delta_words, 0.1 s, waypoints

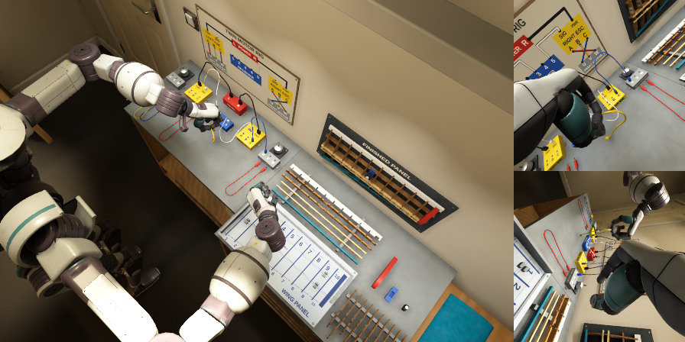R 41 1219 492, 45 66 60, -71 -14 69, 14, tips 22 34 153, 23 82 155, 8 54 92. L -200 1219 782, 0 100 0, -87 0 -49, 0, tips 24 -50 134, 28 -66 135, 9 -56 79. Base. Camera 1421, -1 90 43, 100 1 0

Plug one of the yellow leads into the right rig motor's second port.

R right 0 open 1t500500500i500500500m500500500 L up 36 away 1 ccw 12 open 1t502485491i502512493m500500501 B500500500
